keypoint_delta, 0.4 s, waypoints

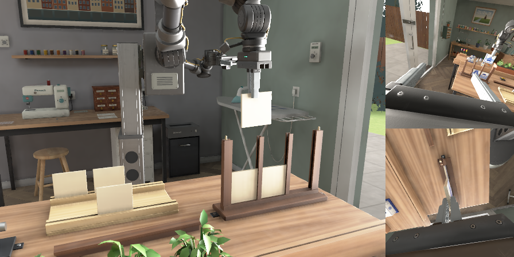R 177 101 909, 4 100 2, -35 -1 94, 6. L 237 22 1644, 58 12 -81, -81 4 -58, 110. Base. Camera 461, 0 22 98, 100 0 0

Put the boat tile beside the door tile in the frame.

R655507548501500507505500495 L500500500499500501499500500 B500500500
